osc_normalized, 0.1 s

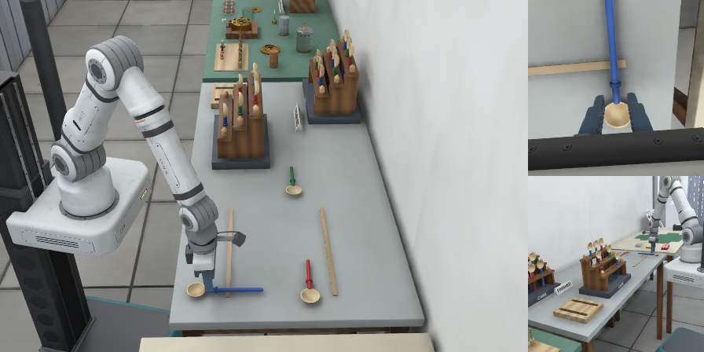R 468 -188 894, 5 2 -100, 24 -97 0, 30. Base. Camera 813 -1125 1969, -17 78 -60, 98 22 0

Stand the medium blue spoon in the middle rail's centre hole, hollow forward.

[0.004, -0.003, -0.050, 0.000, 0.000, 0.000, 0.46, 0.000, 0.000, 0.000]
